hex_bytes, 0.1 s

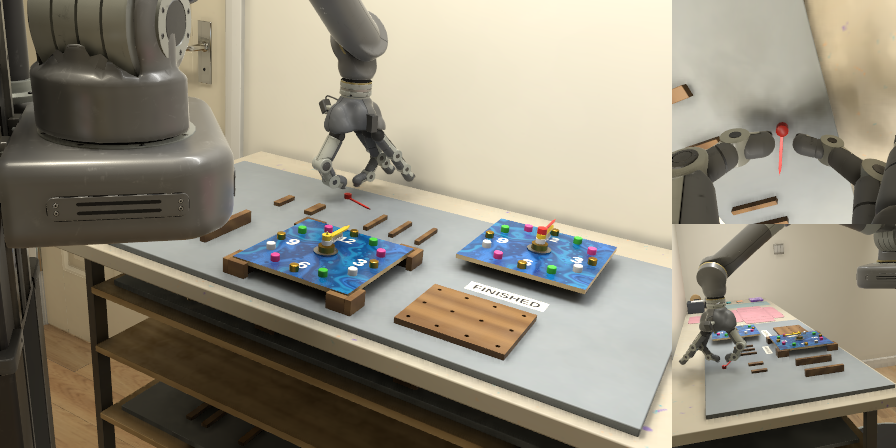R 52 449 1355, 0 100 0, 82 0 57, 17, tips 0 -21 157, 30 122 159, 0 19 160, -30 125 157. Base. Camera 487, 2 36 93, 100 -6 0

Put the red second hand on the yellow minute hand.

8017FF83F800800800E39800800800800800800800800800800800800800800800
